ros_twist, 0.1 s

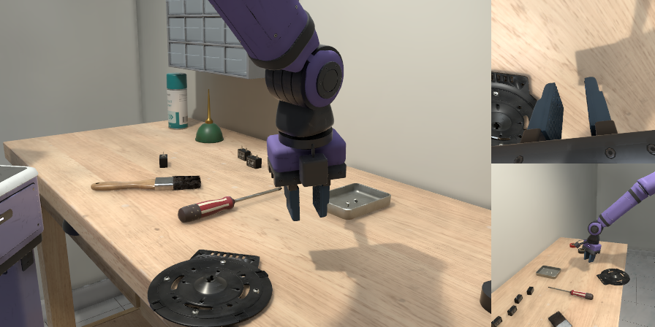R 845 115 87, 6 19 -98, 96 26 10, 27. Camera 836 -495 331, -12 95 -29, 99 13 1

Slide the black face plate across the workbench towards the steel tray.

twist: {linear: {x: -0.052, y: -0.154, z: 0.006}, angular: {x: -0.19, y: 0.02, z: 0.98}}
gripper: {position: 0.027}
